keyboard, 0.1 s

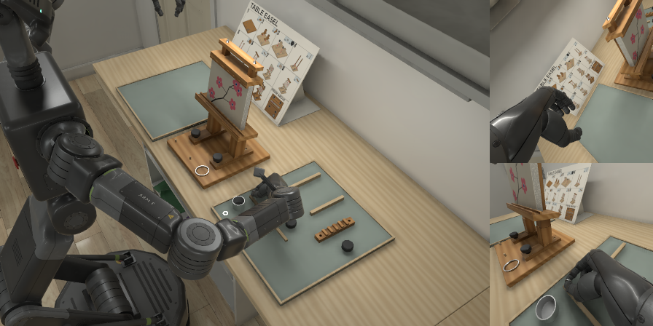R 30 983 879, -59 74 32, 48 0 88, 0, tips 15 40 123, 17 53 124, 6 44 65, -10 41 58, -22 41 53. L -257 696 1432, 0 100 0, -100 0 -3, 37, tips 15 -21 124, 21 -73 125, 4 -73 125, -12 -73 122, -27 -75 109. Base. Camera 1887, 0 70 71, 100 0 0

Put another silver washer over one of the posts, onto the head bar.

R> d11 s1 ring 0 0 1
